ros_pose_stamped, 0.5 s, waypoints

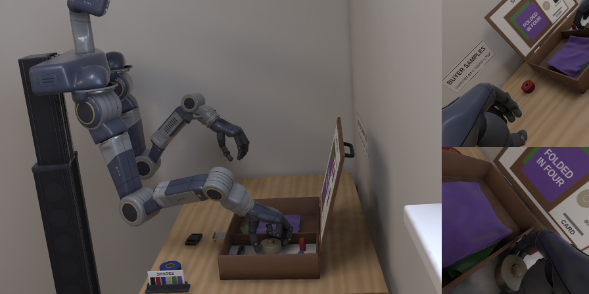R 513 -395 38, 7 1 -100, 97 22 7, 59, tips 15 9 124, 24 82 126, 6 83 126, -10 43 56, -22 42 51. L 462 58 163, 14 -9 -99, -85 50 -17, 20, tips 15 -29 124, 21 -65 125, 4 -64 125, -12 -65 121, -27 -67 109. Base. Camera 374 -1828 696, 2 97 -25, 99 -5 -10
right_pose: {position: {x: 0.5133, y: -0.3946, z: 0.0380}, orientation: {x: 0.624, y: 0.781, z: 0.027, w: 0.025}}
right_gripper: {position: 0.0586}
right_thumb: {thumb_x: 0.0150, thumb_y: 0.0086, thumb_z: 0.1243}
right_index: {index_x: 0.0238, index_y: 0.0818, index_z: 0.1255}
right_middle: {middle_x: 0.0061, middle_y: 0.0825, middle_z: 0.1255}
right_ring: {ring_x: -0.0104, ring_y: 0.0430, ring_z: 0.0562}
right_little: {little_x: -0.0221, little_y: 0.0420, little_z: 0.0511}
left_pose: {position: {x: 0.4620, y: 0.0585, z: 0.1628}, orientation: {x: -0.496, y: 0.864, z: -0.074, w: 0.041}}
left_gripper: {position: 0.0205}
left_thumb: {thumb_x: 0.0154, thumb_y: -0.0290, thumb_z: 0.1243}
left_index: {index_x: 0.0208, index_y: -0.0647, index_z: 0.1252}
left_middle: {middle_x: 0.0044, middle_y: -0.0642, middle_z: 0.1250}
left_ring: {ring_x: -0.0122, ring_y: -0.0649, ring_z: 0.1212}
left_little: {little_x: -0.0275, little_y: -0.0670, little_z: 0.1092}
base: {forward: 0.0000, left: 0.0000, turn_left: 0.000}

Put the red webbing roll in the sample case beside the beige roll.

right_pose: {position: {x: 0.5140, y: -0.3939, z: 0.0862}, orientation: {x: 0.624, y: 0.781, z: 0.027, w: 0.025}}
right_gripper: {position: 0.0584}
right_thumb: {thumb_x: 0.0151, thumb_y: 0.0093, thumb_z: 0.1243}
right_index: {index_x: 0.0237, index_y: 0.0834, index_z: 0.1255}
right_middle: {middle_x: 0.0061, middle_y: 0.0838, middle_z: 0.1255}
right_ring: {ring_x: -0.0098, ring_y: 0.0414, ring_z: 0.0636}
right_little: {little_x: -0.0217, little_y: 0.0394, little_z: 0.0584}
left_pose: {position: {x: 0.4620, y: 0.0585, z: 0.1628}, orientation: {x: -0.496, y: 0.864, z: -0.075, w: 0.041}}
left_gripper: {position: 0.0206}
left_thumb: {thumb_x: 0.0154, thumb_y: -0.0282, thumb_z: 0.1245}
left_index: {index_x: 0.0206, index_y: -0.0651, index_z: 0.1252}
left_little: {little_x: -0.0274, little_y: -0.0670, little_z: 0.1092}
base: {forward: -0.0001, left: 0.0001, turn_left: 0.000}
